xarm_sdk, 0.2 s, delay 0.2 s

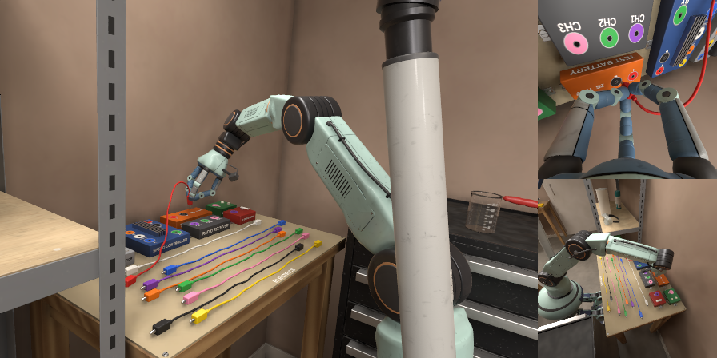R 621 -153 91, 29 43 -85, 47 71 52, 4, tips 0 -5 143, 12 3 145, -12 4 145. Base. Camera -112 595 356, 53 -83 -19, -83 -55 8
arm.set_servo_cartesian([621.2, -152.8, 91.0, 148.5, 0.3, 146.5])
arm.set_gripper_position(27)
arm.move_thumb(0.0, -5.4, 142.6)
arm.move_index(12.0, 3.2, 145.0)
arm.move_middle(-12.2, 3.8, 145.3)
base.move(0.0, 0.0, 0.0)

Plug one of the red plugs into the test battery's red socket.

arm.set_servo_cartesian([652.4, -113.8, 75.8, 141.4, 0.1, 142.9])
arm.set_gripper_position(0)
arm.move_thumb(0.0, -0.5, 139.7)
arm.move_index(-8.0, -1.8, 134.0)
arm.move_middle(7.8, -1.2, 134.3)
base.move(-0.1, 0.1, 0.0)
